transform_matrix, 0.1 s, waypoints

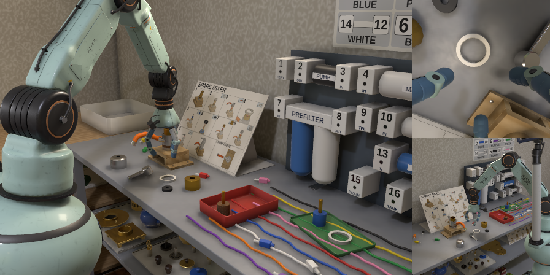R 446 200 94, 1 0 -100, 8 100 0, 67, tips 0 -41 146, 37 21 147, -36 20 146. Base. Camera -345 -907 547, 63 72 -29, 75 -66 -1
matrix: -0.997 0.082 0.012 0.446 0.082 0.997 0.001 0.200 -0.012 0.002 -1.000 0.094; gripper: 0.067; thumb: 0.000 -0.041 0.146; index: 0.037 0.021 0.147; middle: -0.036 0.020 0.146
base: 0.000 0.000 0.000

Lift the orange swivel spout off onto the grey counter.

matrix: -0.966 0.258 0.007 0.470 0.258 0.966 0.004 0.227 -0.005 0.006 -1.000 0.133; middle: -0.036 0.021 0.146
